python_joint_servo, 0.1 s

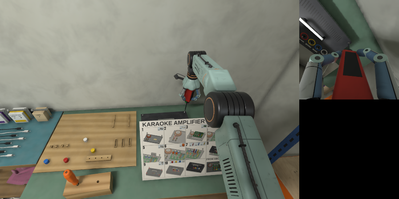R joints 2 59 34 -2 77 63, 707 -30 211, 8 -4 -100, 43 -90 7, 41, tips 0 -27 145, 29 13 146, -22 16 145. Torso joints 301. Base. Camera 55 209 762, 75 -1 -66, -2 -100 0
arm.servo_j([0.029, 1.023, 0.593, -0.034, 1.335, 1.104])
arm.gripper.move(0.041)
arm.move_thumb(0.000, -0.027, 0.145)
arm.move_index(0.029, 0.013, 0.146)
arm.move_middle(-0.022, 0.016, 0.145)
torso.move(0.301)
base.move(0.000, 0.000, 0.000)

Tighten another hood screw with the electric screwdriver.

arm.servo_j([0.029, 1.032, 0.594, -0.034, 1.324, 1.105])
arm.gripper.move(0.026)
arm.move_thumb(0.000, 0.007, 0.125)
arm.move_index(-0.017, -0.011, 0.111)
arm.move_middle(0.017, -0.009, 0.113)
